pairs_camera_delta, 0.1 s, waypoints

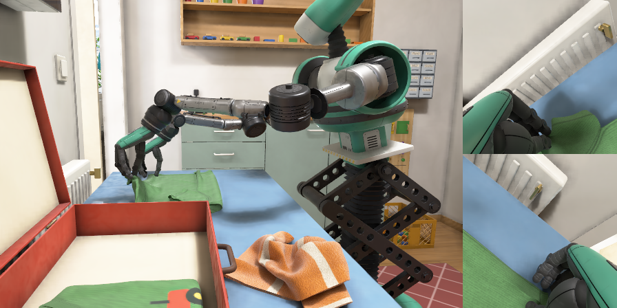R -293 70 1300, 4 98 17, -99 6 -12, 26, tips 15 26 124, 21 67 125, 4 67 125, -13 68 121, -28 69 109. L -275 53 988, -1 99 16, 99 -1 13, 0, tips 16 -41 125, 22 -54 127, 4 -50 125, -12 -47 122, -28 -49 109. Base. Camera 304, 1 -99 -17

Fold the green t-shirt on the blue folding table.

R: position x=+2 y=+1 z=+1 rotation rx=+0.4 ry=-0.1 rz=+0.3 grip=-10 thumb thumb_x=+0 thumb_y=+5 thumb_z=+0 index index_x=+0 index_y=-5 index_z=+0 middle middle_x=+0 middle_y=-5 middle_z=+0 ring ring_x=+0 ring_y=-5 ring_z=+0 little little_x=+0 little_y=-5 little_z=+0 | L: position x=+0 y=+0 z=+0 rotation rx=+0.0 ry=+0.0 rz=+0.1 thumb thumb_x=+5 thumb_y=-42 thumb_z=-25 index index_x=-4 index_y=+26 index_z=-13 middle middle_x=+1 middle_y=+10 middle_z=-6 ring ring_x=+0 ring_y=+0 ring_z=+0 little little_x=+0 little_y=-1 little_z=+0 | base forward=+1 left=+0 turn_left=+0.0
